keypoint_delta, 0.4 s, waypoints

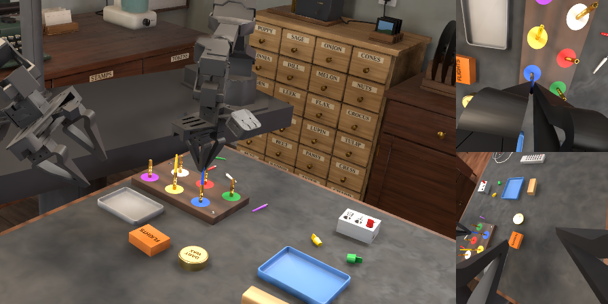R -163 395 747, 64 77 1, -17 15 -97, 66. L 1 500 992, -1 100 -1, 70 1 71, 3. Camera 597, 4 42 90, 100 -10 0

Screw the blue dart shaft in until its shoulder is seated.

R500500500500500500500500500 L501500500504500483499500517
